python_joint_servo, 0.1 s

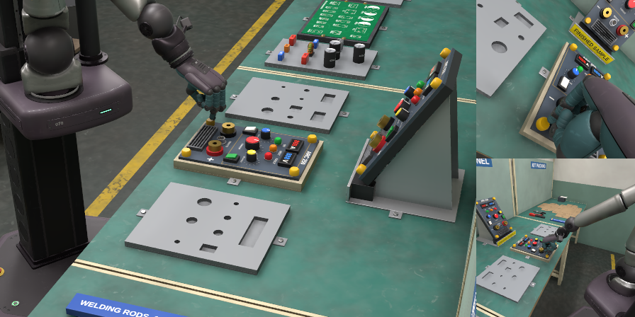R joints 12 8 41 123 3 14 -12, 415 222 55, 0 0 -100, 80 60 0, 0, tips 21 44 80, 16 53 126, 6 44 74, -10 40 66, -22 39 59. Torso joints 519. Base. Camera 1745 -600 870, -71 48 -51, 56 83 0
arm.servo_j([0.205, 0.132, 0.720, 2.150, 0.044, 0.253, -0.202])
arm.gripper.move(0.000)
arm.move_thumb(0.021, 0.044, 0.080)
arm.move_index(0.016, 0.053, 0.126)
arm.move_middle(0.006, 0.044, 0.074)
arm.move_ring(-0.010, 0.040, 0.066)
arm.move_little(-0.022, 0.039, 0.059)
torso.move(0.519)
base.move(0.000, 0.000, 0.000)

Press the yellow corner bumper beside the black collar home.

arm.servo_j([0.109, 0.188, 0.645, 2.050, -0.070, 0.300, -0.097])
arm.move_index(0.016, 0.052, 0.126)
